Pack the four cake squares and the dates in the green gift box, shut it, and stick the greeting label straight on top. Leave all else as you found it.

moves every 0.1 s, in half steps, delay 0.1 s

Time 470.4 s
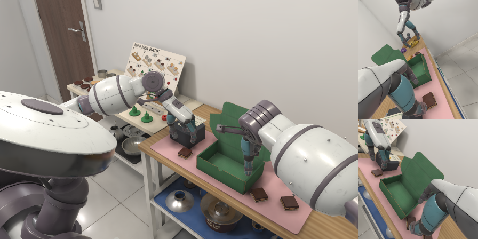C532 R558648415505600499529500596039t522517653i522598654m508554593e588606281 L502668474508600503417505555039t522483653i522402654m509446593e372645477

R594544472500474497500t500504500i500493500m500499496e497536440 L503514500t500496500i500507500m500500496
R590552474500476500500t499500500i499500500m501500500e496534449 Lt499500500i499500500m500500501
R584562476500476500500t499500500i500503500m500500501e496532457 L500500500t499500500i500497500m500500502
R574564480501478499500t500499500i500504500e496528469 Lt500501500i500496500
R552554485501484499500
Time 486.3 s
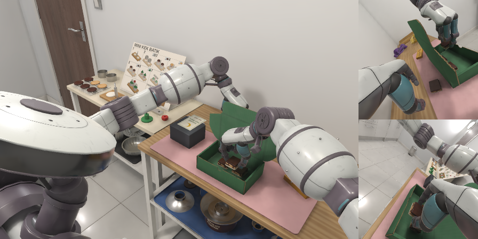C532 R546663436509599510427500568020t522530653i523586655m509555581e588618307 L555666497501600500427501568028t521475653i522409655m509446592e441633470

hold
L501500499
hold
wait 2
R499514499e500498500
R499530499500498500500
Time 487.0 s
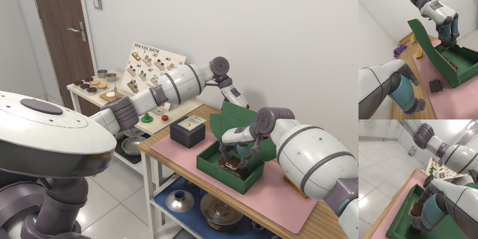C532 R546663436509599510427500568020t522530653i523586655m509555581e588618307 L555666497501600500427501568028t521475653i522409655m509446592e441634470

R500550500
R500562500
R500562500e499524501
R500552500
R500534500
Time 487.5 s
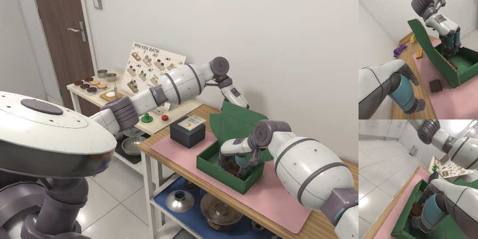C532 R546677436509599510426500568019t522530653i523586655m509555581e588624307 L555666497501600500427501568028t521475653i522409655m509446592e441633470

R499520499
R500506500t502505500i500495499
hold
hold
hold
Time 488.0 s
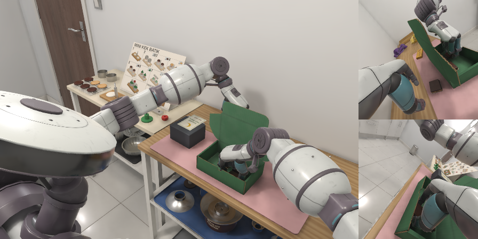C532 R546681436509599510426500568019t523531653i522586655m509555581e588626307 L555666497501600500427501568028t521475653i522409655m509446592e441633470

Rt500504499 L498496483500504500500t500502500i499498500
R500498500t500501500i500498500 L494494462500508500500t500506500i499495500e484504506
R500496500t500499500i500501500 L490506442501514501500i499494500e480514508
R499494499 L488522434500516503500i500496500e479524503
R500496500t500499500i500501500 L493532449499514501500
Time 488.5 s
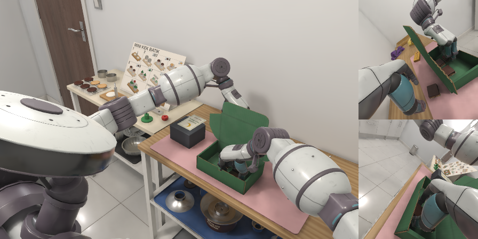C532 R545680436509599510426500568021t523530653i522587655m509555581e588626307 L554667488500600501432500573035t521480653i521403655m509446592e438636471

R501494501t500499500i500501500 L497530473499512499500
R500486500499498499500t500497500i499503500 L499520490
R500472500499496499500t500495500i499504500
R504450502500488500500t500496500m500500501
R511434500500478500500t499498500i500501500m500499506e498476518
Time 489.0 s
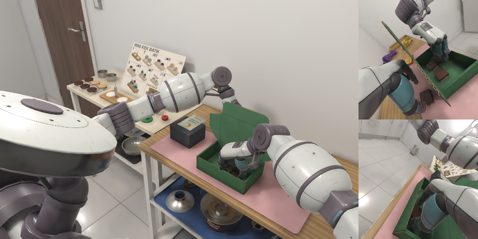C532 R546677436510599510425500567026t523526653i522590655m509555581e588624308 L553672482501600500437500578036t521481653i521403655m509446592e437639471

R524424500499468499500m500500507e498472521
R537424496497464500500m500500507e496474525
R556432487499462501500m500500505e496482520
R570442476499462501500m500500503e498486513
R583454466499462501500m500500503e498490507
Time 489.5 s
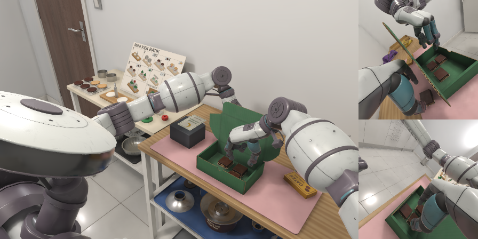C532 R553658435506599513410500543028t522524653i522592655m509554590e587619312 L553672482501600500437500578037t521481653i521403655m509446592e437639471

R592466464499462501500e498492510
R598478467500462500500e497494514
R600492470499462499500e495498524
R601506480497462497500e491494541
R598522488497460497500e487496550
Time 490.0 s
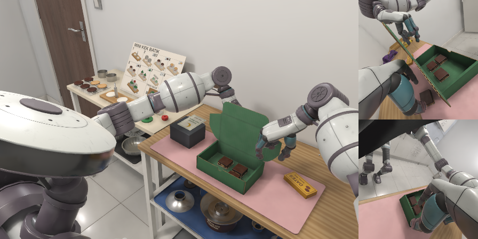C532 R579650426500599515400499506028t522524653i522592655m509554593e586617316 L553672482501600500437500577037t521481653i521403655m509446592e437639471

R593538498499460496500e483500564
R589550505499462496500e479502574
R576562509497462497500
R562568508496464496500
R539560507496472496500
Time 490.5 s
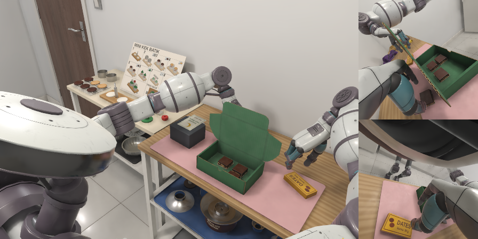C532 R601662426494599515404498471028t522524653i522592655m509554593e581619335 L553672482500600500437500578037t521481653i521403655m509446592e437639471

R521542505499482496500
R508522500499490496500
hold
hold
hold
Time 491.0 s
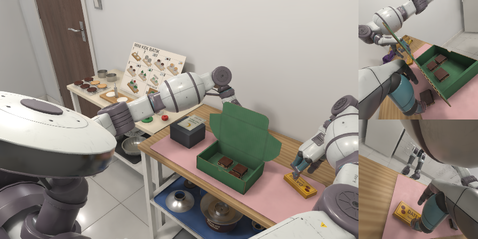C532 R605669426494599513408500460028t522524653i522592655m509554593e578621340 L553671482500600500437500578037t521481653i521403655m509446592e437639471

hold
hold
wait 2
L499500501
hold
hold
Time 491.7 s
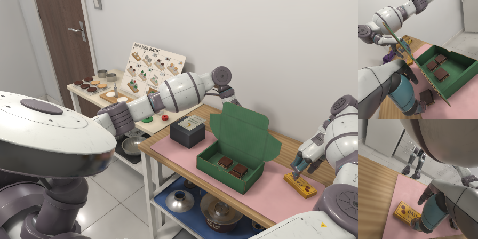C532 R605669426494599513408500460028t522524653i522592655m509554593e578621340 L553672482500600500437500578037t521481653i521403655m509446592e437639471

hold
R500510500500502500500t499497500i499503500 L500508500500498500500
R500520500t499494500i499506500 L499516501
R500530500t500493500i500507500 L499532501500496500500
R501534501500502500500e500510497 L499542501
R500540500t500498500 L499546501500498500500
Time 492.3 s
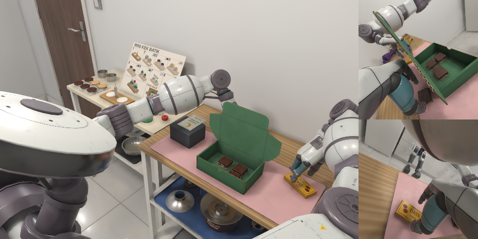C532 R605675426495599513408500461038t522518653i522599655m509554593e579624339 L553678482500600500435500576037t521481653i521403655m509446592e436643471

R501540499 L499538501
R501532499 L500526500
R500520500 L500516500
hold
L500502500
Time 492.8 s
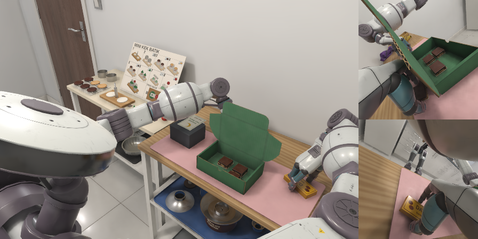C532 R605682426495599513408500461039t521517653i522599655m509554593e578627339 L552684483500600500435500576037t521481653i521403655m509446592e435646470

hold
hold
Rt500503500i500498500 Lt500497500i500502500
Rt500506500i500495500 Lt500494500i500505500
R500500500 Li500505500
Rt500504500i500495500 Lt500496500i500505500
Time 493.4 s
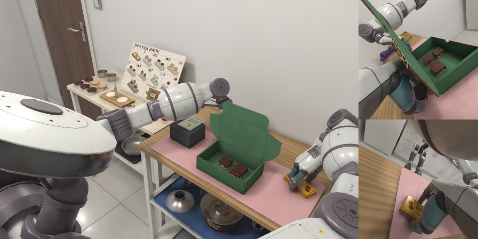C532 R605682426495599513408500461032t521522654i522595655m509554593e578627339 L552684482500600500435500576030t521476653i521407655m509446592e435646470

Rt500504500i500495500 Lt501497500i501505500
Rt500504500i500494500 Li501506500
Rt500499500i500498500 Lt500497500i500505500
Rt501503499i501496499m500500499 Lt500501500i500501500
Rt501506499i501494499m500499496 Lt500497500i500504499m500500499
Lt500495500i501506499m500501496
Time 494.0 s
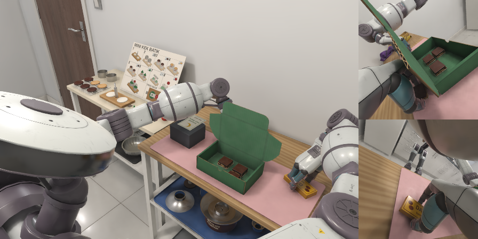C532 R605682426495599513408500461028t521524653i522591655m509554592e578627339 L552684482500600500435500576026t521475653i522412655m509446592e435646470

Rt500507499i500494499m500500496 L499496501t500495499
Rm500500496 L493482510500498500500t500494499i501506499m500500496
Rt500506499m500500496 L484462521497494500500t500493499m500500496e485478511
Rm500500496 L467440538497492500500m500500496e475468517
L453426552497492500500m500500496e465464518
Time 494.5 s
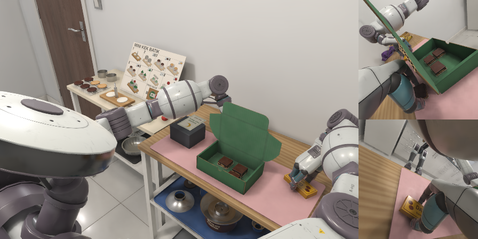C532 R605682426495599513408500461027t521524653i522591655m509554586e578627339 L551680484500600499433501575023t521473653i523414655m509446587e434644471

Rm500501497 L440422559497494500500e461464520
L433428560497494500500t500495499m500499497e455466520
L421440556499494499500e444474522
Rm500501499 L413448548499496499500e431482520
L403460527499496499500e414494519
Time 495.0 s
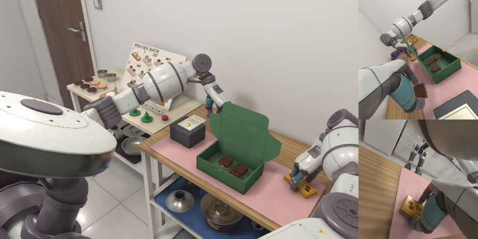C532 R605682426495599513408500461028t521524653i522590655m509555582e578627339 L535662499502600498429503570021t521471653i523414654m509445582e422636477

L402468500499496499500
L418474461501494499500
L442480426501492499500
L476486400503490500500e433510502
L504494390501492501500e465504500
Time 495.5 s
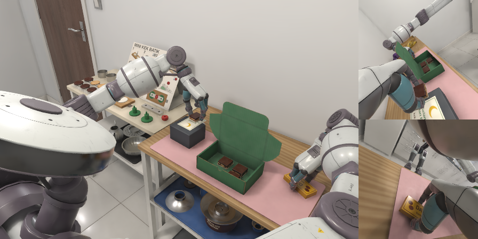C532 R605682427495599513408500461028t521524653i522590655m509555581e578627339 L512653493504600499424503565021t521471653i523415654m509445581e394638480

L530502388501494501500
L544512391500494500500
L552522397500494500500
L556530402500496500500e540516496
L557538409500496500500e544516495
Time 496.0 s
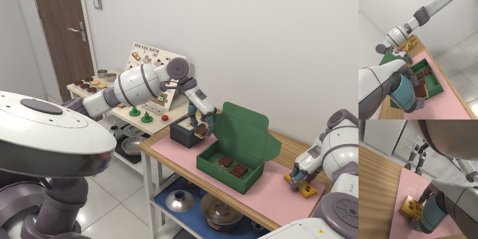C532 R605682426495599513408500461028t521524653i522590655m509555581e578627339 L520654467503600502421501561021t521471653i523415654m509445581e396640480

L554544417500496500500e543520493
L541542441500496500500
L525532466
L510516485
L503506494
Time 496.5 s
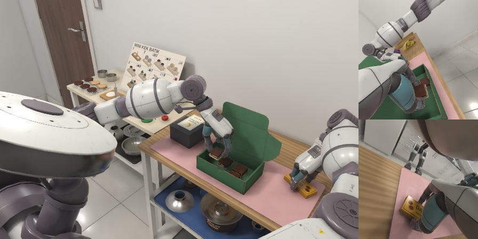C532 R605682426495599513408500461028t521524653i522590655m509555581e578627339 L532665449502600503419500558020t521471653i523415654m509445581e406644478

hold
hold
L501514501t501496499i500505499m500499499
L504530502
L504550502
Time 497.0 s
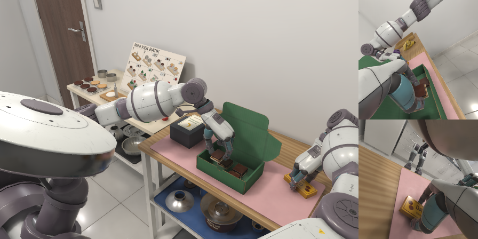C532 R605682426495599513408500461028t521524653i522590655m509555581e579627339 L533668448502600503419500558021t522471653i523415654m509444581e406646478

L503562500
L500562500e489524494
L500552500
L500532500
L500520500
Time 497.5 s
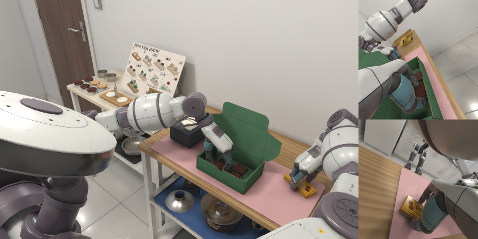C532 R605682426495599513408500461028t521524653i522590655m509555581e578627339 L533681448502600503419500558021t522471652i523415654m509444580e404651477

hold
hold
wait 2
Rt501507499i501492499m500500499 Lt500497500i500504500
Rt500509499i501491499 Lt500499500i500501500
Ri501490499m500500498 Lt500501500i500499500
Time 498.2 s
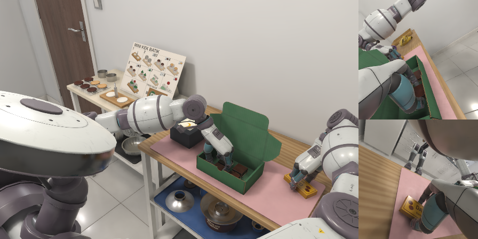C532 R605682426495599513408500461028t521524653i522590655m509555581e578627339 L533683449502600503419500558021t522471653i523415654m509444580e404653476

Rt500510499
Rt501510499 Lt500501500i500499500
Lt500501500i500499500
Lt500503500i499497500
hold
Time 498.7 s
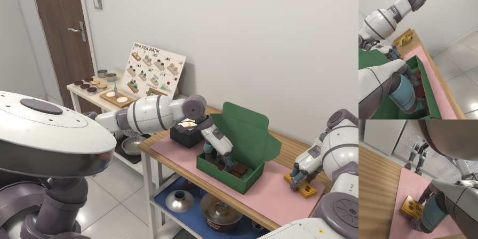C532 R605682426495599513408500461028t521525653i522590655m509555579e578627339 L533683449502600503419500558024t522473653i522413655m509444580e404653476

Li500499500
Lt501500500i500499500m500501503
R500498500 L500498500t500499500i500499500m500501504
R494488497500506500500 L500488500t500500501i500498500m500501506
R488472492500516500500 L500472500500498500500t500501500m500500505
R471452480500528500500 L499446501497490500500m500500504
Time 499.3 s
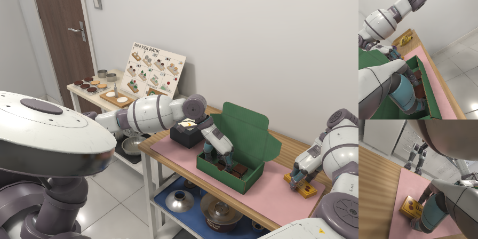C532 R605681426495599513407500463028t521525653i522590655m509555579e579627338 L533682449502600503419500558027t522475653i522410655m509446585e404652476

R452438468500534503500e535484405 L497426503493480498500m500500504
R434434461500538503500 L493416507490470498500m500500504
R422436460500540503500 L487416515490464498500e475462512
R416446468500540503500 L479420525489462497500m500500502e464462511
R413452480501540504500 L469426534487462495500e452468509
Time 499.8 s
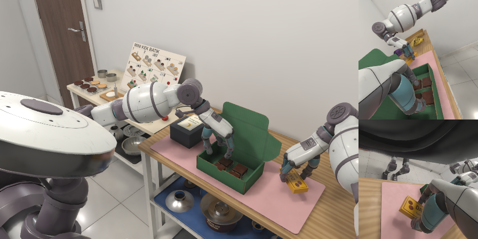C532 R592667419500599513400501493028t521525653i522590655m509555579e587623315 L532664450504600498409504540028t522475653i522409655m509446591e401645479

R409456499501540504500 L457430539489464494500e439472508
R407456515500540503500 L449432548490464493500
R408460533501540501500e502478485 L443434550490462493500
R410468547501540501500e500478506 L439438551493462493500
R423482564501540501500e496484525 L436442551493462493500
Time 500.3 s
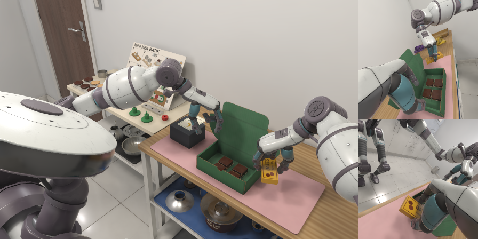C532 R566655422506599512405502532028t522525653i522590655m509555579e589618303 L519643462512599490401513502028t522475653i522409655m509446592e381636480

R432502577501538501500e494490541 L437446553493462493500
R449524583504538502500e494498541 L438448554495464491500
R464544576504538502500e494506538 L440454550495466491500
R482540555504530502500 L453460541496472493500
R490530531503520500500 L468472527497480494500
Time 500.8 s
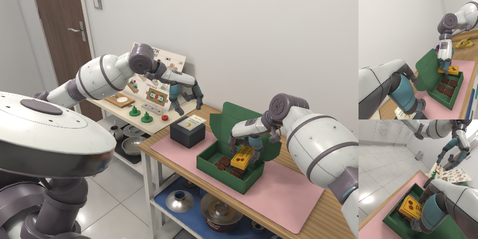C532 R552659441509599509422501563028t522525653i522590655m509555579e587617313 L503629476523597491407519469028t522475653i522409655m509446592e362630477

R497516511503510500500 L484488512
R500508503 L496496504500496500500
hold
hold
R500510500
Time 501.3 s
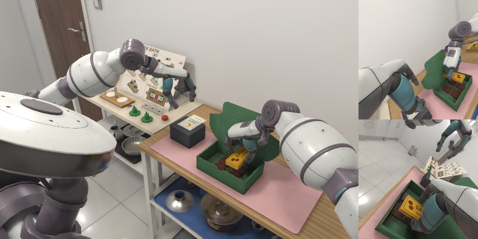C532 R552662443509599510426500568028t522525653i522590655m509555579e587618313 L501627479526596492410521462028t522475653i522409655m509446592e360630477

R499522501
R500540500
R500550500e500518497
R500548500
R500536500
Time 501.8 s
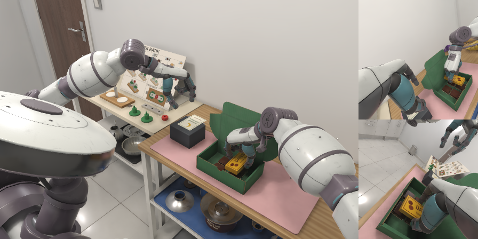C532 R552671443509599510426500567028t522525653i522590655m509555579e587622313 L501627479525596492410521462028t522475653i522409655m509446592e360629477

R500524500
R500512500
hold
hold
hold
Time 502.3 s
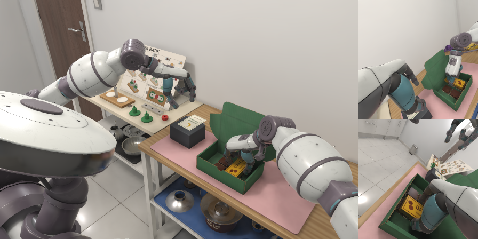C532 R552676443509599510426500567028t522525653i522590655m509555579e587624313 L501627479525596492410521462028t522475653i522409655m509446592e360629477

Rt500505499i501495499 L516496494500496497500t499497501i500504500
R500498500t499500500i500499500 L537492487502490496500t499496501i500505500
R500496500t500499500i500501500 L567486479505482493500t500496500i501505500
R501496499 L589480472506476492500t500495500i500504500
R501496499t501499500i500501500 L599480468507474490500t500496499i500504499e605494517
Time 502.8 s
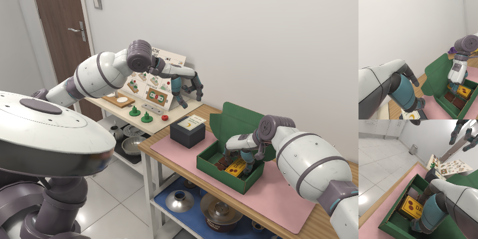C532 R552675443509599510426500568030t521523653i522592655m509555579e587624313 L513624475530595497416525453021t521471653i523414655m509446592e372630480

R501494499t500499500i500501500 L600478467510472490500t500499500i500501500e613488513
R500484500500502500500t500495500i499505500m500500501 L600482467509472492500e621488508
R500472500499504501500t500496500m500499506 L602484466510474493500t500497500i500503500m500500499e629488501
R502454496497512506500t500498500m500500507 L603490464509476495500t500499500i500501500m500500501e630488494
R505436490495520510500m500500507 L599494466509476495500e622486488
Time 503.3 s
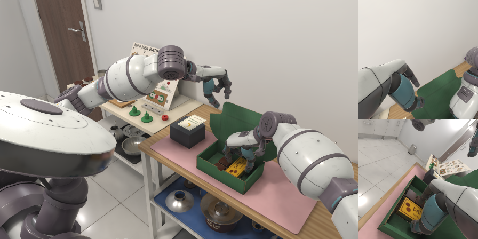C532 R552671443509599509428500569036t521519653i521597655m509555583e587622313 L537619468535593510429534438016t521468653i523417655m509446592e397628481

R508426479494528514500i500500499m500500507 L579498473507482496500i500498500
R511422471494532517500m500499506e506460462 L554498482506488497500i500499500
R517426465494534517500e506462451 L527500491
R525428463495536518500e505468446
R533432462495536518500m500500501e504474442
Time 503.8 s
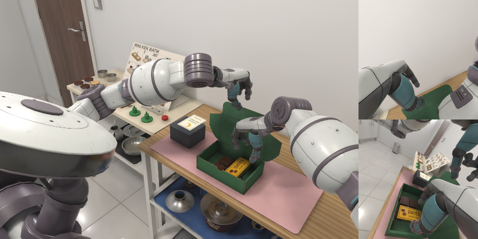C532 R555652436497600503450496586036t521519653i521597654m509554592e588613305 L553619463536592518437538432017t521468653i523416655m509446593e419625479

R540438460498534518500e502476443
R548446464499534517500
R558454468499534517500
R566462477501534518500
R573470484502536517500
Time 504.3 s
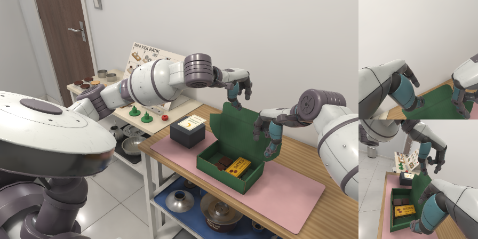C532 R568636426480598506484491598036t522519653i521597654m509554593e589608287 L553619463536592518437538432017t521468653i523416655m509446593e419625479

R579488495504536519500
R582502503505534517500e500506476
R575528513506534516500e499512479
R566546518508534514500e501520486
R552566520509534516500e501530483
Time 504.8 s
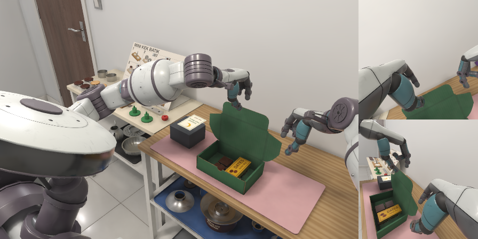C532 R587638428468593519517486598036t521519653i521597654m509554593e589611281 L553619463536592518437538432017t521468653i523416655m509446593e419625478

R539578518511534515500e501534483
R523568516510526510500e499526482
R512548510507518505500
R505524506504510502500
hold
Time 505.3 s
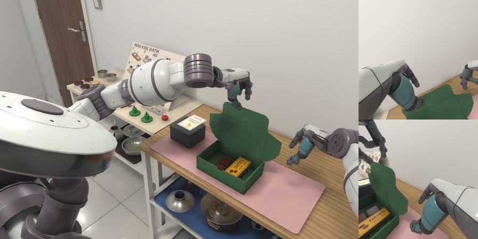C532 R594652432465588531538483591036t521519653i521597654m509554593e589616278 L553619463536592518437538432017t521468653i523416655m509446593e419625479

hold
hold
Rt500502500i500499501 L498506504t500498500i500501500
Rt500505500i501496501 L495514507t500495500i500504500
Rt500505500i501495500 L497526508
Rt500505500i501494500 L498534507t500496500i501504500
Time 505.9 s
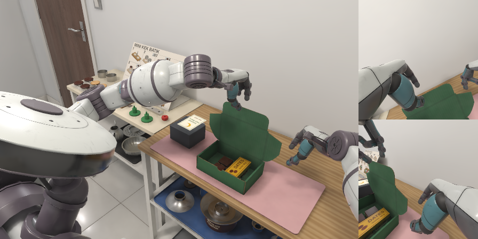C532 R594652432466588532539482591031t522522654i522594655m509554593e589617278 L552621464536592518437538432013t522465653i523418655m509446593e418627479

Rt500504500i501494500 L500534506t500496500i501504500
Rt500504500i500495500 L500526503i501504500
Rt500504500i500494500 L500514500t500496500i500504500
Rt500505500i500494500 Lt500496500i500504500
Rt500505500i501494500 Lt500496500i500504500
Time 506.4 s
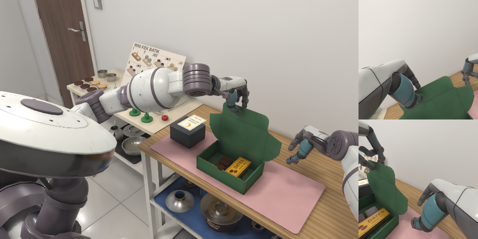C532 R593652432466588532539482591021t522528654i522586655m509554593e589617278 L552627465536592518437538432004t522459653i524424655m509446593e416631479

Rt500505500i501494500 Lt499496500i500504500
Rt500505500i501494500 Lt499496500i500504500
Rt499505500i500495500 Lt500496500i501504500
Rt499506500i500495500 L497500497503500497500t500496500i500505500
Rt500506500i501495500 L493502493507500493500t500495500i500505500
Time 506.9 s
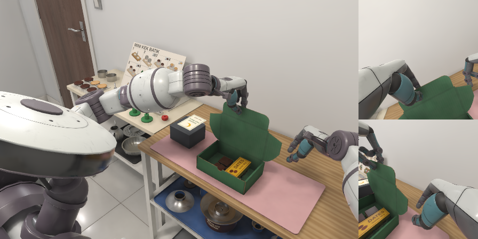C532 R594652432466588532539482591009t521536654i524577655m509554593e589617278 L552627465536592518437538432000t521453653i525430655m509446593e416631479

Rt500506500i501494500 L488506487515498486500t500499500i500502500e476512503
Rt500506500i501494500 L486510485522498480500t501497498i501504498m500500499
Rt500506500i500494500 L488514487526500476500t501494497i502508496m500501496
R500502500t500506500i500494500 L490520490526500476500t501491497i502509496
Rt500506500 L493524493526500476500i501509497m500500496
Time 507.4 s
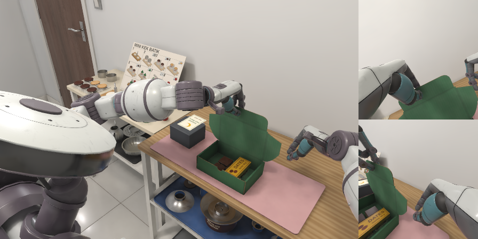C532 R593652432466588532539482591000t521545654i525569655m509554593e589616278 L550628462548582531444556439000t522452653i525432655m509446592e411636479

Rt500502499 L496528496528500474500t500494498m500500496e473544495
Rt500506498i501494498m500500498 L497536497528500474500m500500496
Rt500505498i501495498m500500496 L497540500526500476500t500497499m500500496
L499544501526500476500
Rm500500496 L501542501528500474500m500500496e478558485
